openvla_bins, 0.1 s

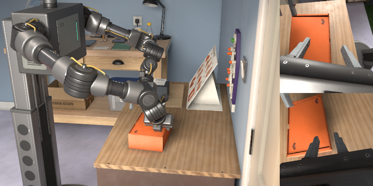R 95 144 1503, 21 38 90, 97 7 -25, 40. L 3 66 1638, -19 93 -31, -88 -2 47, 85. Base. Camera 785, -2 -93 -36

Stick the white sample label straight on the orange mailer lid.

114 125 131 118 128 130 92 132 119 145 130 142 124 197 128 128 128
